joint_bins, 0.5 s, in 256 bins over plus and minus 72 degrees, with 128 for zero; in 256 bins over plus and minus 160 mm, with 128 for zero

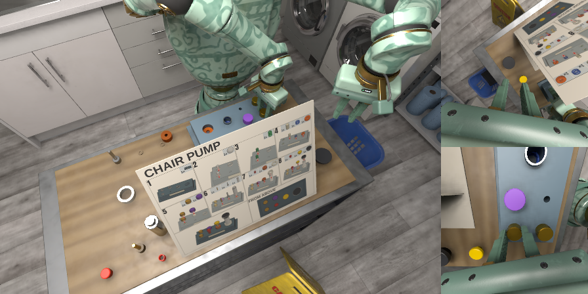R joints 130 -14 -129 101 137 -52 167, 361 67 80, 0 0 -100, -90 -43 0, 27. L joints 106 32 -79 82 145 -134 67, 540 186 255, 0 -1 -100, -55 -84 1, 24. Torso joints 320. Base. Camera 817 -162 729, -48 8 -87, 22 98 -3

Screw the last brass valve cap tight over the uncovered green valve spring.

128 128 128 128 128 128 128 87 128 128 128 128 128 128 128 55 128 128 128 128
